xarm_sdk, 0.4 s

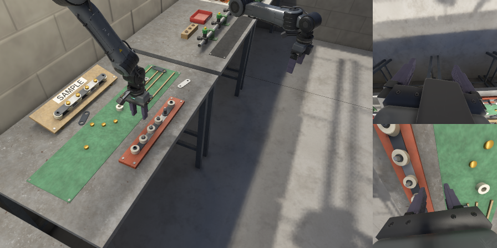R 131 -448 925, 0 0 -100, -96 -26 0, 45. L 525 185 1041, 0 0 -100, 0 -100 0, 94. Base. Camera 832 -975 1726, -45 54 -71, 76 65 2
right.set_servo_cartesian([130.5, -447.6, 925.2, 179.9, -0.1, -74.7])
right.set_gripper_position(403)
left.set_servo_cartesian([525.5, 185.4, 1040.9, 180.0, 0.0, 0.0])
left.set_gripper_position(850)
base.move(0.0, 0.0, 0.0)

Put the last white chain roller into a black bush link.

right.set_servo_cartesian([38.5, -442.4, 913.9, 180.1, -0.1, -74.7])
left.set_servo_cartesian([525.7, 185.3, 1041.1, 180.0, 0.0, 0.0])
base.move(0.1, 0.1, 0.0)
